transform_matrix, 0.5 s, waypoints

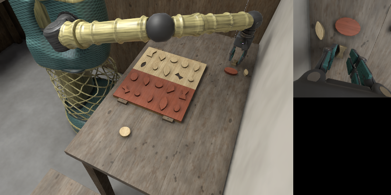R 943 83 47, -1 0 -100, -97 24 1, 40. Base. Camera 754 -955 852, -19 59 -78, 95 31 0
matrix: -0.244 -0.970 -0.006 0.943 -0.970 0.244 -0.001 0.083 0.002 0.005 -1.000 0.047; gripper: 0.040
base: 0.000 0.000 0.000

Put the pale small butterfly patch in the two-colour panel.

matrix: -0.244 -0.970 0.004 0.946 -0.970 0.244 0.001 0.084 -0.002 -0.003 -1.000 0.046
